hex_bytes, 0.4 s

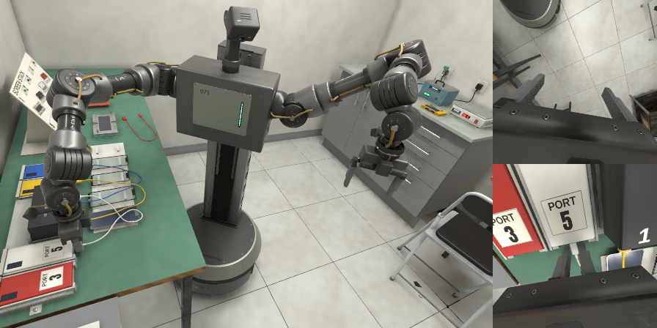R -383 737 516, 0 100 0, -41 0 91, 17. L 417 492 609, 0 100 0, 97 0 -23, 110. Base. Camera 765, 8 60 80, 99 -14 0

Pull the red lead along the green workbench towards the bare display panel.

7EA80B55180283E800B9D800800800800800800000800800800
